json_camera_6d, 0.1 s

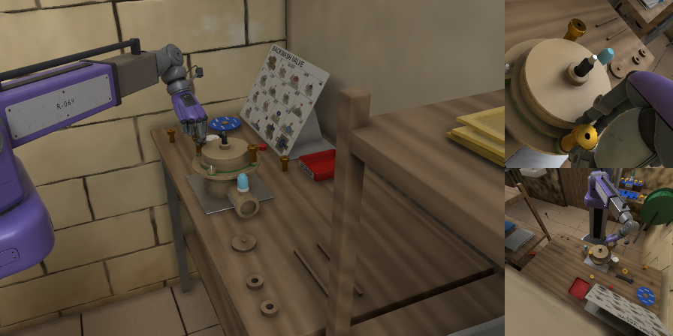R -154 -83 1284, -1 83 56, 58 46 -67, 19, tips 16 30 122, 24 64 123, 6 63 122, -8 28 64, -17 31 56. Base. Camera 694, -4 -87 -49
{"arm": {"position": [-0.154, -0.083, 1.284], "rotation": [0.811, -0.321, 0.489, 0.584, 0.460, -0.668], "gripper": 0.019, "thumb": [0.016, 0.030, 0.122], "index": [0.024, 0.064, 0.123], "middle": [0.006, 0.063, 0.122], "ring": [-0.008, 0.028, 0.064], "little": [-0.017, 0.031, 0.056]}, "base": [0.000, 0.000, 0.000]}

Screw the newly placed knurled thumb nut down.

{"arm": {"position": [-0.153, -0.083, 1.284], "rotation": [0.996, -0.075, 0.051, 0.085, 0.560, -0.824], "gripper": 0.004, "thumb": [0.019, 0.047, 0.116], "index": [0.022, 0.051, 0.120], "middle": [0.005, 0.054, 0.119], "ring": [-0.008, 0.029, 0.063], "little": [-0.016, 0.031, 0.057]}, "base": [0.000, 0.000, 0.000]}
